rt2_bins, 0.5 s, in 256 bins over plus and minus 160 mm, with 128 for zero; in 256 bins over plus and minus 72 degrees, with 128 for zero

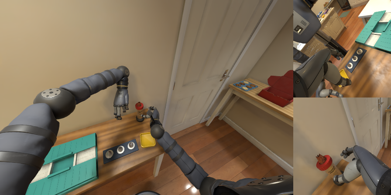R 591 -119 1021, 73 48 -49, 57 -82 4, 70, tips 15 4 125, 24 89 126, 6 89 125, -10 40 67, -21 39 60. L 538 46 1128, -1 0 -100, 96 -27 -1, 78, tips 15 0 125, 24 -93 126, 6 -94 125, -10 -40 66, -21 -39 59. Base. Camera 133 -18 1563, 74 -16 -65, -21 -98 0

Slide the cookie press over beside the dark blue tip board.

0 152 147 109 128 128 128 85 128 130 128 128 126 128 127 125 128 128 128 128 128 128 128 128 128 128 128 128 128 47 128 128 128 128 128 128 128 128 128 128 128 128 128 128 128 128 128 128
